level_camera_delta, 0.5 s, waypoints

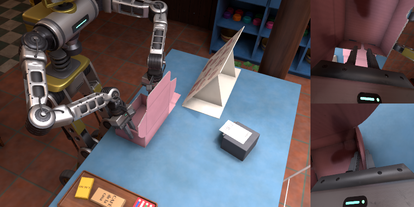R -83 976 803, 40 89 -22, -50 1 -87, 18. L 10 945 993, 0 100 -1, -87 1 49, 28. Base. Camera 1023, 1 70 71, 100 -1 0

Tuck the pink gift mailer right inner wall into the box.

R500529491494499503491 L499510502501500501501 B500500500
